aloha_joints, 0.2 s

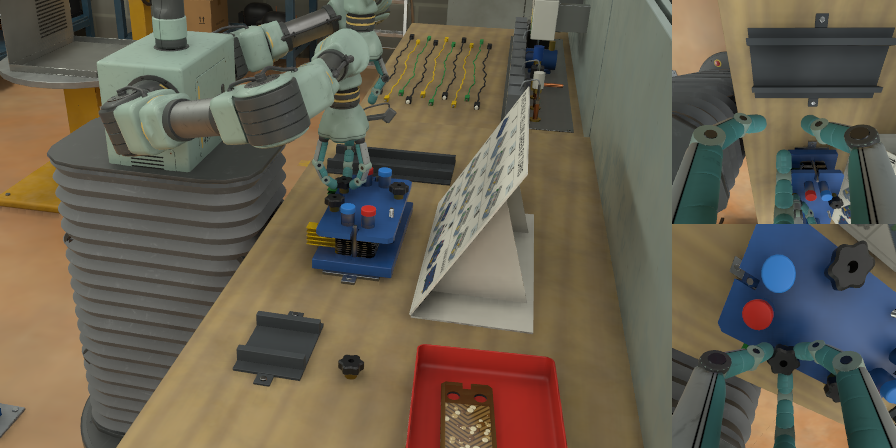R joints 109 31 -90 119 -107 107 -38, 401 -97 103, 3 3 -100, 2 -100 -3, 27, tips 0 -22 146, 18 10 146, -19 13 146. L joints 107 39 -72 121 -114 136 67, 370 164 175, 0 -1 -100, 86 51 0, 43, tips 0 29 147, 26 -15 146, -25 -15 146. Torso joints 249. Base. Camera 688 -1395 692, -20 87 -46, 97 23 1
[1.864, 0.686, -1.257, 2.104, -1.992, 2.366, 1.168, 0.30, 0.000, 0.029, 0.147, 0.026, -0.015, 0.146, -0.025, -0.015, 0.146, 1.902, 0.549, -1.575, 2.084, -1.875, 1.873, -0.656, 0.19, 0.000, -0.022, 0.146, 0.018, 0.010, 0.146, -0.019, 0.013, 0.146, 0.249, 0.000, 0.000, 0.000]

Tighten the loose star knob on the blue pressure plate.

[1.863, 0.687, -1.256, 2.106, -1.992, 2.366, 1.169, 0.31, 0.000, 0.030, 0.147, 0.026, -0.015, 0.146, -0.026, -0.015, 0.146, 1.855, 0.552, -1.512, 2.092, -1.923, 1.932, -0.019, 0.09, 0.000, 0.010, 0.126, -0.019, -0.010, 0.115, 0.017, -0.012, 0.116, 0.249, 0.000, 0.000, 0.000]
